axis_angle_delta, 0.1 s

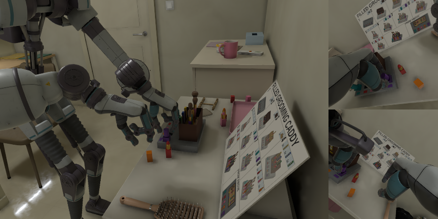R 591 -275 154, 22 3 -97, 96 17 22, 13, tips 22 35 154, 23 82 155, 9 54 93. L 605 -89 82, 0 0 -100, -97 -23 0, 14, tips 21 -34 154, 23 -82 155, 9 -54 93. Base. Camera 864 -794 528, -31 84 -44, 95 31 -7

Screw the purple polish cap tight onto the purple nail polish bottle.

right position: 0.0 0.0 0.0; gripper: 1.4; thumb: 0.0 0.0 0.0; index: 0.0 0.0 0.0; middle: 0.0 0.0 0.0
left position: 0.0 0.0 0.0; rotation: -0.98 0.20 0.07 0.1; gripper: 1.1; thumb: 0.0 -0.3 0.0; index: 0.0 0.1 0.0; middle: 0.0 0.0 0.0
base: 0.0 0.0 0.0
